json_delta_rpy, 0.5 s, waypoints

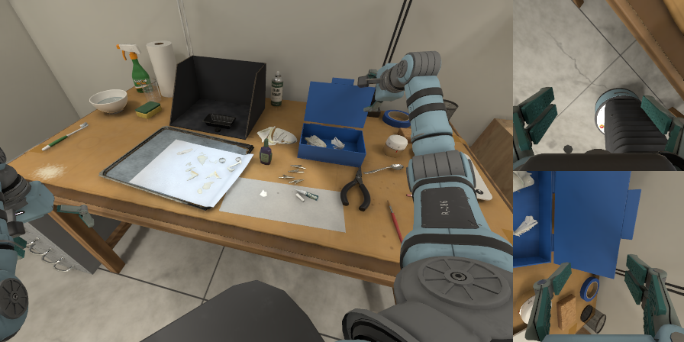R 491 -695 195, 66 -46 -60, 49 -34 80, 82. L 552 212 38, 0 0 -100, 0 -100 0, 120. Camera 91 -43 495, 63 -37 -68, -51 -86 0

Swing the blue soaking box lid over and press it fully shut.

{"right": {"position": {"x": 16.7, "y": -12.2, "z": -16.7}, "rotation": {"roll": 0.2, "pitch": 0.1, "yaw": -0.5}}, "left": {"position": {"x": 0.1, "y": 0.0, "z": -0.1}}}
